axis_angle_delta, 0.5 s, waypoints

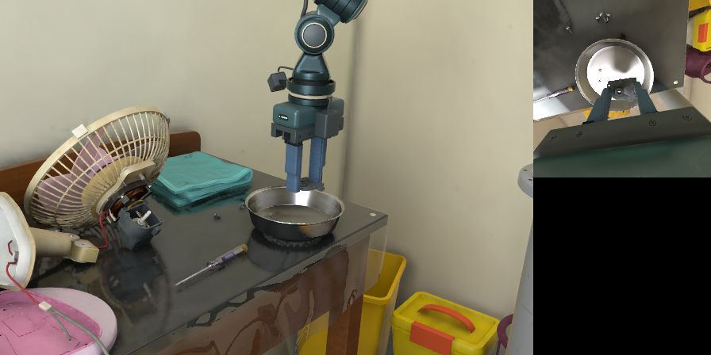R 399 -64 78, 0 0 -100, -74 -68 0, 41. Camera 536 856 426, -8 -93 -35, -100 7 4

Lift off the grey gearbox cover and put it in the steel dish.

position: -0.2 0.2 -4.8; gripper: 3.9
